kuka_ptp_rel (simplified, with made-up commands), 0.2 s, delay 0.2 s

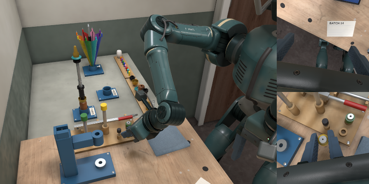R joints 108 11 -122 88 -98 98 -40, 523 -162 874, 26 -65 -71, -93 -37 0, 20. L joints 126 46 -107 98 -64 97 -130, 443 224 1030, 0 0 -100, 0 -100 0, 110. Torso joints 287. Base. Camera 824 343 1440, -46 -68 -57, -83 55 1

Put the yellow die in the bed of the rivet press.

R: PTP_REL {A1 -0.78, A2 -0.69, A3 -0.29, A4 -3.56, A5 -3.35, A6 -5.20, A7 -7.60}
R: GRIP(10.9)
L: PTP_REL {A1 0.00, A2 0.05, A3 0.00, A4 0.02, A5 -0.01, A6 0.00, A7 -0.02}
